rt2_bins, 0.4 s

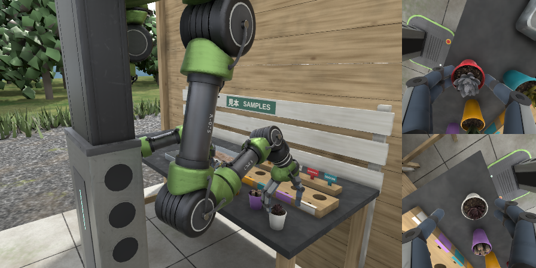R 373 -205 887, 0 0 -100, -92 39 0, 92, tips 0 -55 146, 12 54 147, -12 54 147. L 355 177 855, -1 0 -100, 94 34 -1, 48, tips 0 33 145, 12 -33 146, -12 -33 146. Base. Camera -288 -658 1320, 58 78 -25, 80 -60 -1

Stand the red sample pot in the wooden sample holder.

0 124 134 117 130 128 128 69 128 128 128 128 128 128 128 128 128 128 128 128 128 128 128 187 128 128 128 128 128 128 128 128 128 128 128 128
